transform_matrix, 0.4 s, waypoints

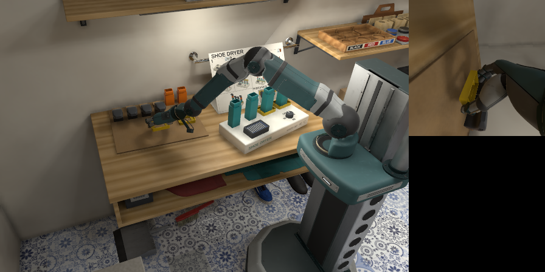R 549 -547 854, -2 -69 -73, 99 -12 9, 75, tips 15 1 125, 24 92 125, 6 90 125. Base. Camera 819 663 1751, -30 -73 -62, -93 37 1
matrix: 0.144 0.989 -0.017 0.549 0.718 -0.116 -0.686 -0.547 -0.681 0.087 -0.727 0.854; gripper: 0.075; thumb: 0.015 0.001 0.125; index: 0.024 0.092 0.125; middle: 0.006 0.090 0.125
base: 0.000 0.000 0.000

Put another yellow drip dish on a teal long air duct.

matrix: 0.035 0.996 0.085 0.638 0.732 0.032 -0.681 -0.480 -0.681 0.086 -0.728 0.960; gripper: 0.060; thumb: 0.016 0.014 0.125; index: 0.024 0.084 0.126; middle: 0.006 0.086 0.124
